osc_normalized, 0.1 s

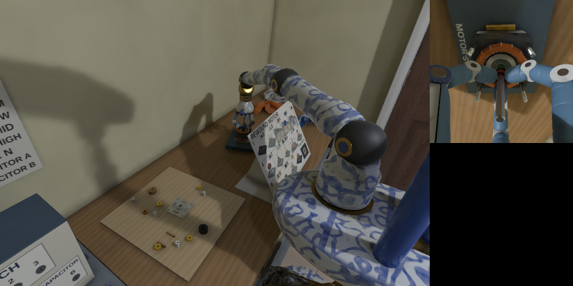R 580 -372 91, -2 4 -100, 98 -19 -3, 12, tips 0 -15 132, 13 6 132, -12 6 132. Base. Camera 65 610 681, 49 -69 -53, -82 -58 0

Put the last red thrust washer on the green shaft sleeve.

[0.001, -0.001, -0.018, 0.000, 0.000, 0.000, 1.00, 0.000, 0.000, 0.000, 0.000, 0.000, 0.000, 0.000, 0.000, 0.000, 0.000, 0.000, 0.000]
